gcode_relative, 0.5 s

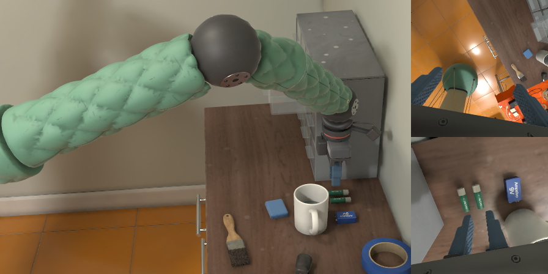R 836 -555 78, 0 0 -100, -70 -71 0, 21. L 730 -133 550, 0 0 -100, 0 -100 0, 110. Camera -275 -1305 1065, 57 62 -54, 70 -71 -7

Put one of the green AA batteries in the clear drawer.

T1 G91 G1 X0.4 Y-2.0 Z-29.1 A-0.4 B-0.2 C-0.5 S21.0
T2 G91 G1 X-0.1 Y-0.1 Z0.0
